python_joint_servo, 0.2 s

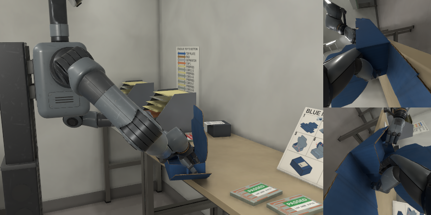R joints 33 48 -74 102 9 -28 5, 539 -59 833, 53 -11 -84, 22 98 1, 23, tips 17 25 123, 25 64 125, 6 64 124, -14 67 121. L joints 1 28 -16 97 80 -41 -130, 580 166 838, 85 -17 -51, 18 98 -1, 0, tips 14 -40 123, 24 -52 124, 6 -45 63, -14 -43 56. Torso joints 738. Base. Camera -3 -1288 1344, 31 93 -18, 95 -32 -2
right.servo_j([0.577, 0.845, -1.296, 1.786, 0.149, -0.485, 0.094])
right.gripper.move(0.023)
right.move_thumb(0.017, 0.025, 0.123)
right.move_index(0.025, 0.064, 0.125)
right.move_middle(0.006, 0.064, 0.124)
right.move_ring(-0.014, 0.067, 0.121)
left.servo_j([0.019, 0.494, -0.271, 1.698, 1.398, -0.717, -2.263])
left.gripper.move(0.000)
left.move_thumb(0.014, -0.040, 0.123)
left.move_index(0.024, -0.052, 0.124)
left.move_middle(0.006, -0.045, 0.063)
left.move_ring(-0.014, -0.043, 0.056)
torso.move(0.738)
base.move(0.000, 0.000, 0.000)

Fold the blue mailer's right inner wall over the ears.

right.servo_j([0.442, 0.790, -1.201, 1.751, -0.110, -0.475, 0.107])
right.gripper.move(0.015)
right.move_thumb(0.017, 0.029, 0.123)
right.move_index(0.025, 0.059, 0.125)
right.move_middle(0.006, 0.059, 0.124)
right.move_ring(-0.014, 0.062, 0.121)
left.servo_j([0.013, 0.483, -0.262, 1.673, 1.440, -0.709, -2.345])
left.move_thumb(0.021, -0.066, 0.111)
left.move_index(0.022, -0.030, 0.112)
left.move_ring(-0.013, -0.043, 0.057)
